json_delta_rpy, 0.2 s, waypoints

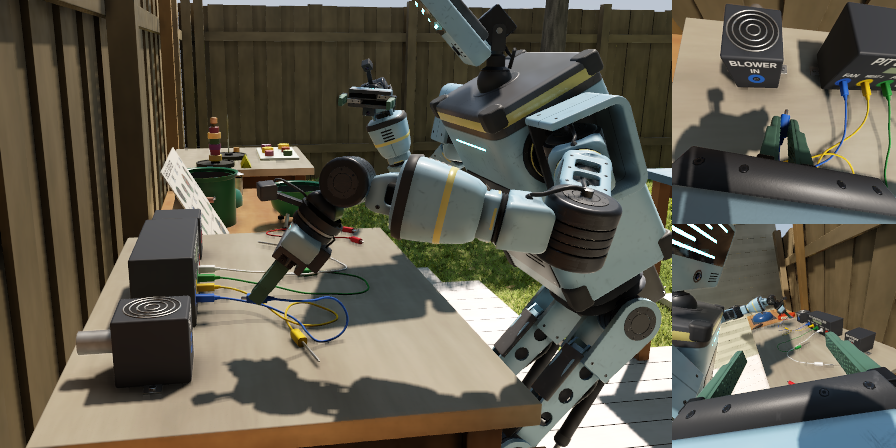R 325 -340 1157, 35 93 -7, 93 -35 6, 110. L 639 412 943, 59 -14 -79, -23 -97 0, 12. Base. Camera 688 1341 1281, -17 -96 -25, -99 17 0

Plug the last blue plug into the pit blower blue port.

{"right": {"position": {"x": 0.0, "y": -0.1, "z": 0.0}}, "left": {"position": {"x": 27.1, "y": 20.5, "z": -5.2}, "rotation": {"roll": 0.3, "pitch": -0.1, "yaw": 9.2}, "grip": 0.00}, "base": {"forward": 0.1, "left": 0.0, "turn_left": 0.0}}
